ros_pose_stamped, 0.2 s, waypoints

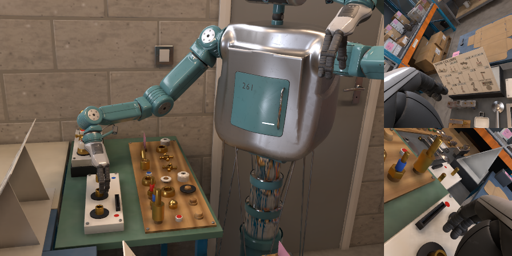R 514 -339 68, 0 0 -100, 51 86 0, 60, tips 15 9 125, 21 83 126, 4 83 125. L 401 319 530, 0 0 -100, -100 0 0, 96, tips 15 12 123, 21 -106 124, 4 -106 125. Base. Camera 1289 598 696, -75 -56 -34, -61 79 3
right_pose: {position: {x: 0.5142, y: -0.3395, z: 0.0677}, orientation: {x: 0.263, y: 0.965, z: 0.001, w: 0.002}}
right_gripper: {position: 0.0597}
right_thumb: {thumb_x: 0.0147, thumb_y: 0.0087, thumb_z: 0.1245}
right_index: {index_x: 0.0213, index_y: 0.0835, index_z: 0.1259}
right_middle: {middle_x: 0.0041, middle_y: 0.0833, middle_z: 0.1255}
left_pose: {position: {x: 0.4013, y: 0.3185, z: 0.5304}, orientation: {x: 0.707, y: -0.707, z: -0.001, w: 0.002}}
left_gripper: {position: 0.0960}
left_thumb: {thumb_x: 0.0152, thumb_y: 0.0120, thumb_z: 0.1231}
left_index: {index_x: 0.0212, index_y: -0.1057, index_z: 0.1242}
left_middle: {middle_x: 0.0041, middle_y: -0.1062, middle_z: 0.1253}
base: {forward: 0.0000, left: 0.0000, turn_left: 0.000}

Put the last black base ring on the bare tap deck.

right_pose: {position: {x: 0.4764, y: -0.3135, z: 0.0757}, orientation: {x: 0.263, y: 0.965, z: 0.000, w: -0.002}}
right_gripper: {position: 0.0672}
right_thumb: {thumb_x: 0.0148, thumb_y: 0.0060, thumb_z: 0.1245}
right_index: {index_x: 0.0213, index_y: 0.0880, index_z: 0.1258}
right_middle: {middle_x: 0.0041, middle_y: 0.0878, middle_z: 0.1255}
left_pose: {position: {x: 0.4010, y: 0.3184, z: 0.5303}, orientation: {x: 0.707, y: -0.707, z: -0.001, w: 0.001}}
base: {forward: -0.0001, left: 0.0000, turn_left: 0.000}
